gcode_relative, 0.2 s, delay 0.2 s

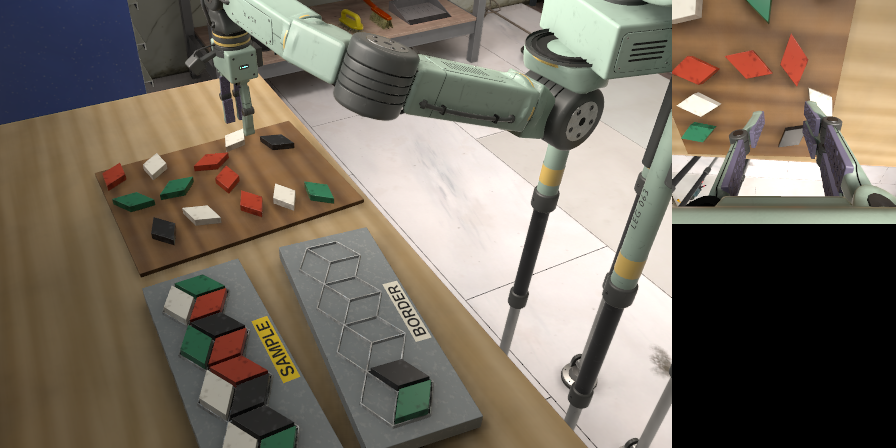R 714 -244 98, -1 1 -100, 28 -96 -1, 49. Camera 785 835 712, -17 -76 -63, -97 23 0

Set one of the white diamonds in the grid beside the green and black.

G91 G1 X3.4 Y-17.1 Z-16.3 A0.0 B-0.1 C3.6 S49.1
